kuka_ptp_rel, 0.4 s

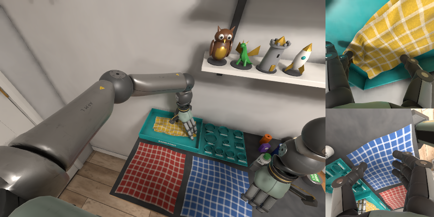R joints 110 51 -115 135 -74 3 14, 373 -226 118, -3 0 -100, -93 37 3, 54, tips 0 -37 145, 23 35 147, 0 35 147, -23 35 147. L joints 87 10 -107 58 -67 6 15, 658 71 23, 8 -7 -99, 57 82 -1, 103, tips 0 55 144, 23 -96 135, 0 -66 147, -23 -75 146. Torso joints 789. Base. Camera 133 23 650, 69 22 -69, 31 -95 0

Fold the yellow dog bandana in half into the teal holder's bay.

R: PTP_REL {A1 0.04, A2 0.15, A3 -0.01, A4 0.19, A5 -0.01, A6 -0.07, A7 0.04}
R: GRIP(54.7)
L: PTP_REL {A1 0.04, A2 0.08, A3 0.06, A4 0.28, A5 -0.05, A6 -0.14, A7 0.17}
L: GRIP(108.9)
L: SET_thumb({thumb_x 0.0, thumb_y -2.6, thumb_z -1.2})
L: SET_index({index_x 0.0, index_y -1.9, index_z -1.5})
L: SET_middle({middle_x 0.0, middle_y -4.3, middle_z -0.2})
